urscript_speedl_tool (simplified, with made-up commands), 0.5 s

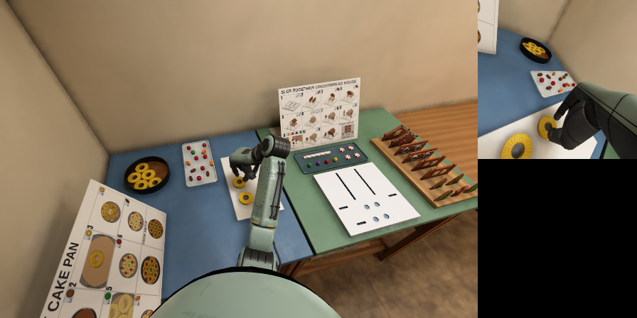R 8 689 528, 0 100 0, -74 0 67, 9, tips 19 36 149, 20 77 151, 8 52 90, -13 49 80. Base. Camera 766, 0 74 67, 100 0 0

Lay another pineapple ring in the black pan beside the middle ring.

speedl(in_tool([-0.010, -0.013, 0.021, -0.01, 0.02, 0.08]), a=5)
rq_move(235)
set_thumb([0.000, 0.000, 0.000])
set_index([0.000, 0.000, 0.000])
set_middle([0.000, 0.000, 0.000])
set_ring([0.000, 0.000, 0.000])
set_base([0.000, 0.000, 0.000])
